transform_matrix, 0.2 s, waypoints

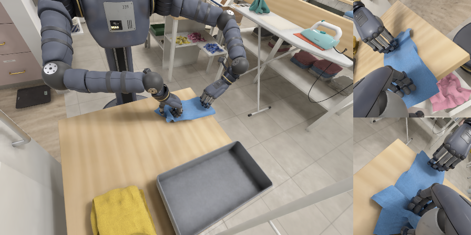R 504 78 820, 0 -12 -99, -1 99 -12, 34, tips 15 22 124, 21 71 125, 4 71 125, -13 72 121, -27 73 110. L 506 306 818, 0 7 -100, 0 100 7, 40, tips 15 -19 124, 21 -75 126, 4 -74 125, -13 -75 121, -28 -76 109. Base. Camera 929 -160 1389, -52 36 -77, 44 89 12
right matrix: -1.000 -0.005 0.002 0.504 -0.005 0.992 -0.123 0.078 -0.001 -0.123 -0.992 0.820; gripper: 0.034; thumb: 0.015 0.022 0.124; index: 0.021 0.071 0.125; middle: 0.004 0.071 0.125; ring: -0.013 0.072 0.121; little: -0.027 0.073 0.110
left matrix: -1.000 -0.004 -0.003 0.506 -0.004 0.998 0.066 0.306 0.002 0.066 -0.998 0.818; gripper: 0.040; thumb: 0.015 -0.019 0.124; index: 0.021 -0.075 0.126; middle: 0.004 -0.074 0.125; ring: -0.013 -0.075 0.121; little: -0.028 -0.076 0.109
base: 0.000 0.000 0.000

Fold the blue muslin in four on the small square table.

right matrix: -1.000 0.004 0.000 0.497 0.004 0.992 -0.123 0.065 0.000 -0.123 -0.992 0.819; ring: -0.013 0.071 0.121
left matrix: -1.000 -0.003 -0.003 0.506 -0.004 0.998 0.070 0.306 0.003 0.070 -0.998 0.816; index: 0.021 -0.074 0.126; little: -0.028 -0.077 0.109
